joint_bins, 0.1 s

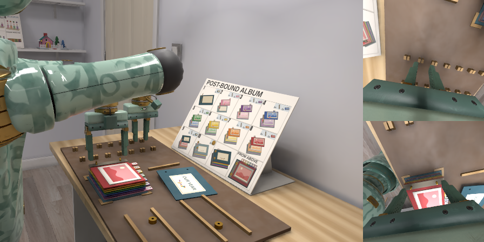R joints 112 -3 -100 98 -113 103 -22, 390 61 78, -1 -13 -99, 100 -2 -1, 88. L joints 97 39 -85 94 -132 112 -73, 554 194 67, 1 0 -100, -100 3 -1, 28. Torso joints 219. Camera 111 -741 401, 53 81 -25, 84 -54 5

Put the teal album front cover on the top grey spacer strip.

129 131 128 129 129 128 126 116 128 128 128 128 128 128 128 65 128
